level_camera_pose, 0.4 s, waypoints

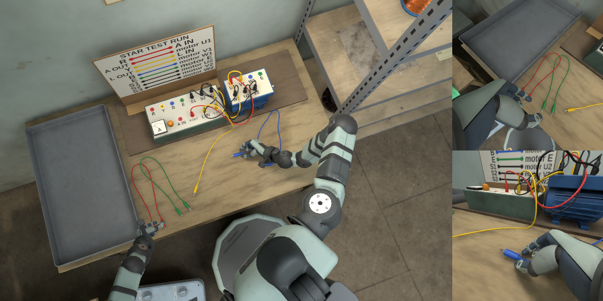R 65 1437 343, -69 70 -20, -28 -1 96, 6, tips 14 26 105, 13 53 106, 5 37 62, -8 34 56. L -239 1256 47, 56 65 51, 76 -65 0, 17, tips 13 -19 104, 13 -60 105, 5 -37 62, -8 -34 56. Base. Camera 2268, 0 97 24, 100 0 0
R516859336431570480472499596006t500500500i500500500m500500500r500500500 L440814262556565551576435500017t500500500i500500500m500500500r500500500 B500500500

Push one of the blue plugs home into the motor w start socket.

R516860336432570480471500596000t498508500i501493500m499500500
